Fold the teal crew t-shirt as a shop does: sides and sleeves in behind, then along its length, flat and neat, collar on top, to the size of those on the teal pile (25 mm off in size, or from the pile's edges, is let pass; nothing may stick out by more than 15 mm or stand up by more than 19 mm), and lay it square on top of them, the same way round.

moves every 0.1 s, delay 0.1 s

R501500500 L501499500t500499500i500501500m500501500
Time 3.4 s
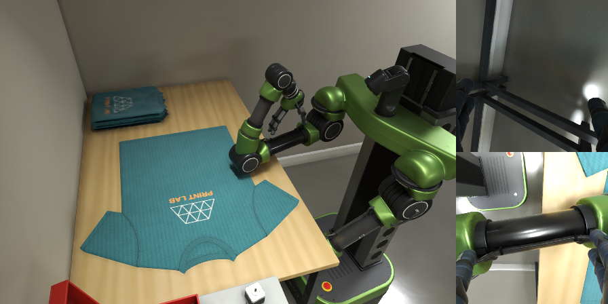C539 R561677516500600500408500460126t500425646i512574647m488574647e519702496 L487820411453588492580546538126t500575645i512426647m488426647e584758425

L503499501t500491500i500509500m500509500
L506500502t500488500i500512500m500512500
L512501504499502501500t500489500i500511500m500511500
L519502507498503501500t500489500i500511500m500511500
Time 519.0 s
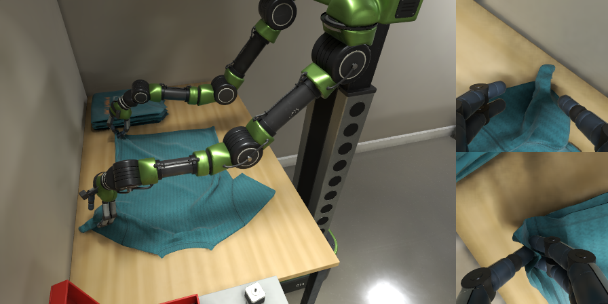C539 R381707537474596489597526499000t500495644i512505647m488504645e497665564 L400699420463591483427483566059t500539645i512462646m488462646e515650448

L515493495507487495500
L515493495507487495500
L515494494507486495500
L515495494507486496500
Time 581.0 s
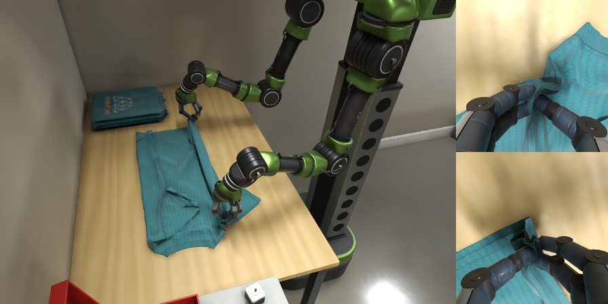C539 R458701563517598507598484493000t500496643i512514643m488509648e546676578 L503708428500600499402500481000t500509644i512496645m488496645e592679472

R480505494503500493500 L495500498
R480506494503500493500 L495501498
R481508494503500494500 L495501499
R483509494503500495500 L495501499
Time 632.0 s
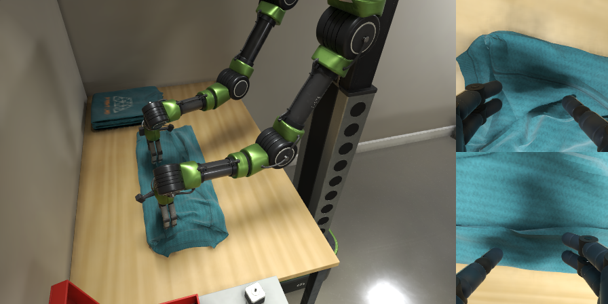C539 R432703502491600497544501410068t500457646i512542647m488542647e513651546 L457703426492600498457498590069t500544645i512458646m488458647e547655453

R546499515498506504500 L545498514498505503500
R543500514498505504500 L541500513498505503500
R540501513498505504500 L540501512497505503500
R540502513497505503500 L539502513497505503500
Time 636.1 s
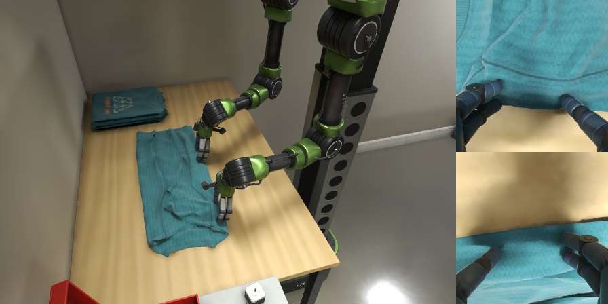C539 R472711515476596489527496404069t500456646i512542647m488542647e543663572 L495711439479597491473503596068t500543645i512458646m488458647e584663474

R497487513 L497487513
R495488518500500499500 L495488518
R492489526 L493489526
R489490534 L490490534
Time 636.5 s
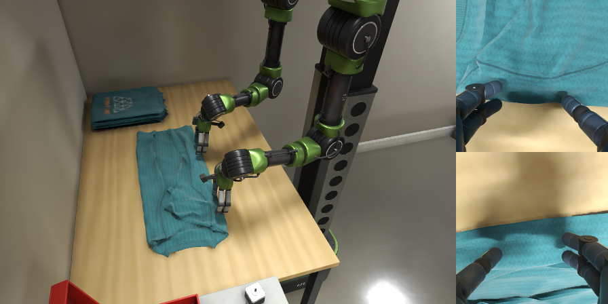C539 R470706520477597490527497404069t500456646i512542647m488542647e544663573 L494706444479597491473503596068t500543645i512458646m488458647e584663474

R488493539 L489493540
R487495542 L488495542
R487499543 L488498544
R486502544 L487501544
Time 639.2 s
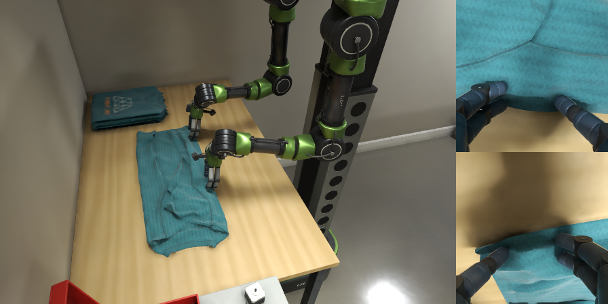C539 R459713552474596490526497404044t500471644i512532646m488532646e555663581 L484713476479597491473503596045t500530644i512467646m488468646e586663472

R499485500499501505500t500513498i500486498m500486498 L500485501t500487497i500514498m500514498
R498486499499501505500t500476507i500518504m500517504 L500486502t500500503i500504501m500504501
R498488499499501505500t500472507i500522504m500522504 L500488502501501500500t500523507i500484504m500484504
R498492500 Lt500527506i500478504m500478504
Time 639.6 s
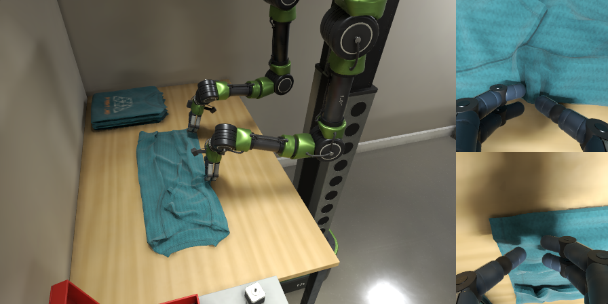C539 R458708553468594489525497403029t500478643i512524645m488524645e556663582 L483708477479597492473502596012t500513641i512484644m488484643e585663472

Rt500490501 Li500481502
hold
hold
hold
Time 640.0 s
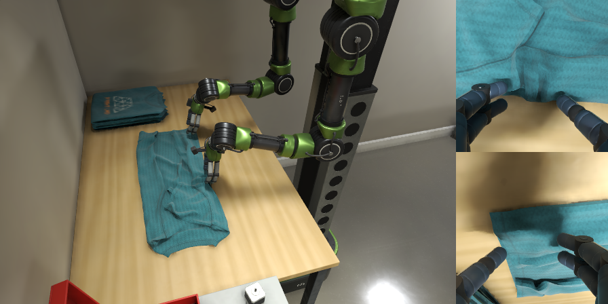C539 R458706553466593489525497403058t500462645i512537646m488537646e557663582 L483706477479598493473501596057t500538646i512463647m488464647e585663472

B502494500
B505482500
B509466499
B512455499
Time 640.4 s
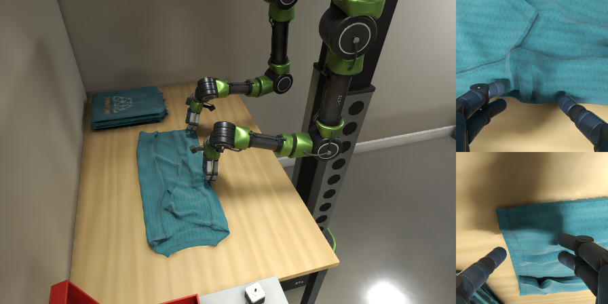C539 R455706558466593490524498403059t500461645i512537646m488538646e553663589 L480706482479598494474500596058t500538646i512462647m488463647e581663479

B514449499
B513450499
B511458499
B507473499
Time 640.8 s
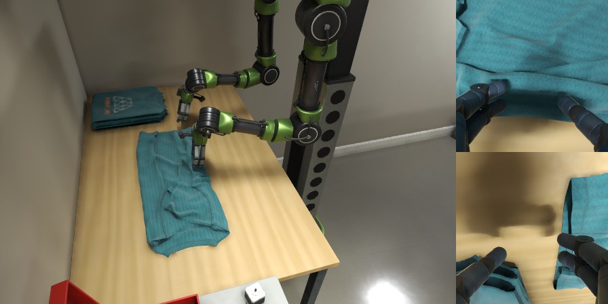C539 R441707579466593488524497403059t500461645i512537646m488538646e541663607 L466707503479598493474502597058t500539646i512462647m488463647e569663497

B503489499
hold
hold
hold
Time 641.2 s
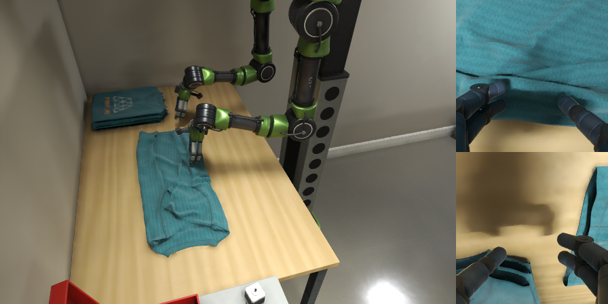C539 R441706580466593489524498403059t500461645i512537646m488538646e540662610 L466706504479598493474501597058t500539646i512462647m488463647e568663500

hold
hold
hold
hold
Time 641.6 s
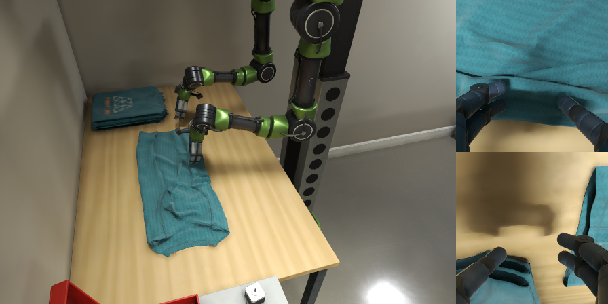C539 R440707581466593489524497403059t500461645i512537646m488538646e540663609 L465707505479598493474501597058t500539646i512462647m488463647e567663499

hold
hold
hold
hold
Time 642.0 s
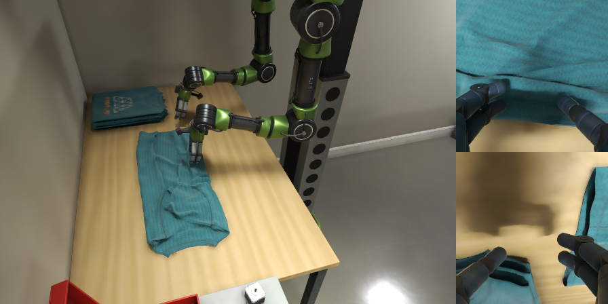C539 R441706580466593489524497403059t500461645i512537646m488538646e540662609 L466706504479598493474501597058t500539646i512462647m488463647e567663499

R501493500499501502500 L500495501m500501500
R501486500498502504500t500504499i500497500m500497500 L501491501t500496500i500503500m500503500
R502481499497502506500t500502500i500499500m500498500 L501489501t500498500i500502500m500501500
R501480499497503506500t500505500i500496500m500496500 L502489501t500495499i500504499m500504499
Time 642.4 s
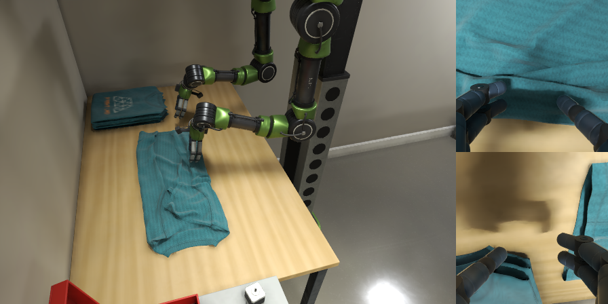C539 R441703580462592488523496403055t500464645i512536646m488536646e541662610 L466704505479598493474501597055t500536646i512464647m488464647e567663499

R500482498497503506500t500500501i500500501m500499500 L501489502500499499500t500501500i500501500m500500499
R499484499497503506500t500499500 L500490503t500501500m500499500
R499487499496503506500i500501500m500501500 L500492503
R498488499495504506500 L500493503i500499500
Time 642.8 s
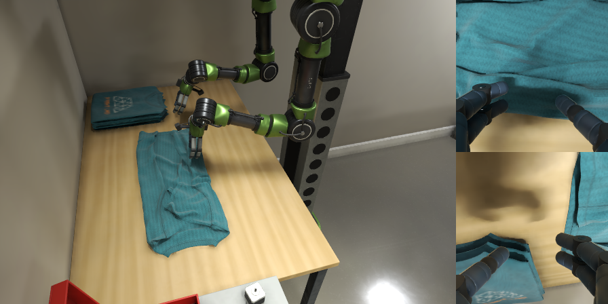C539 R440697580456589486520495402054t500464646i512536647m488535646e542662611 L466701505480598493473501596054t500536645i512465646m488465646e566663499

R497490498493507505500 L500494504501500500500
R494492497492510503500 L500495506
R489493495490511503500 L500496507
R485493494490512503500 L499497509500499499500
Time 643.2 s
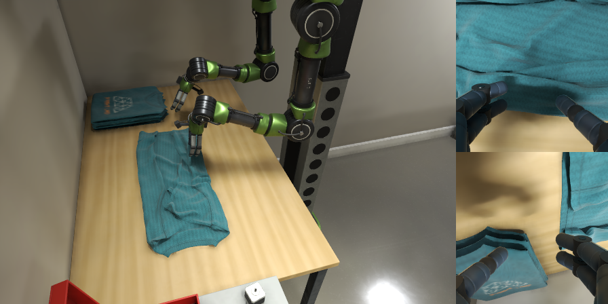C539 R438694579450585483511487401055t500463645i512536647m488535646e543662611 L466699507480598494473501596055t500537645i512464646m488464647e566663499

R482494492489512503500 L499497510
R479494491489513502500 L499497512
R477495490489513502500 L499497512
R476495490489513503500 L498497513
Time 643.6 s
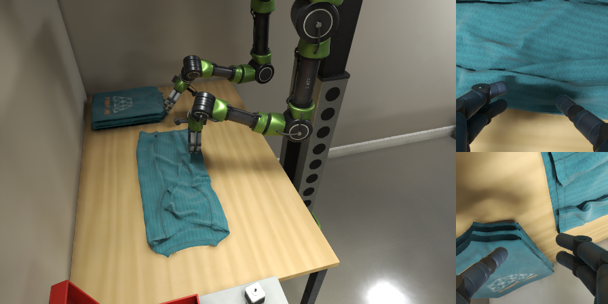C539 R431692576444581480497474403055t500463645i512536647m488535646e538663608 L465699511481598494472501596055t500537645i512464646m488464647e565663499

R476496490489512503500 L498497514
R476496489489512503500 L498498514501500500500
R477497490489512502500 L498498514
R478497490489513502500 L498499514
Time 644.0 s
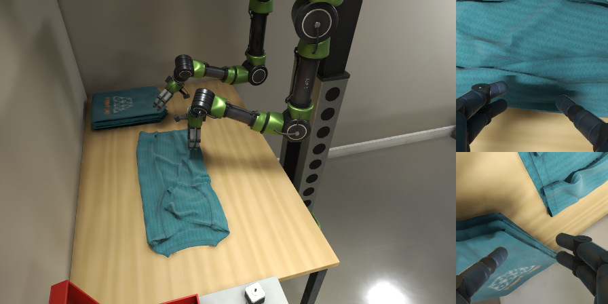C539 R422691572439576479483461409055t500463645i512536647m488535646e530663604 L464698515481598494472501596055t500537645i512464646m488464647e563663499

R480498491489513502500 L498499514500499499500
R482499492488513501500 L499499513
R483499492487514499500 L499499513
R484499492486514498500 L499499513501500500500
